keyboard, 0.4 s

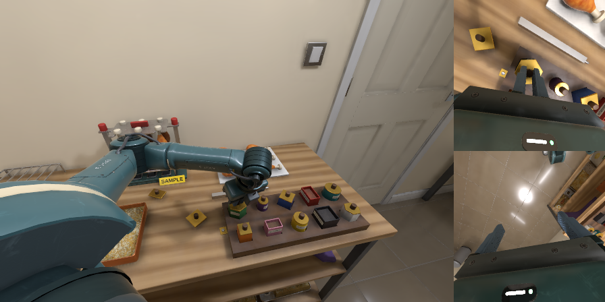R 499 194 -65, 0 100 0, -83 0 56, 110. L 34 444 373, -16 94 30, 89 1 45, 13. Base. Head 34 34. Camera 524, 0 57 82, 100 0 0

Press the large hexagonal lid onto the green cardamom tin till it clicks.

L> d1 r1 s1 x13
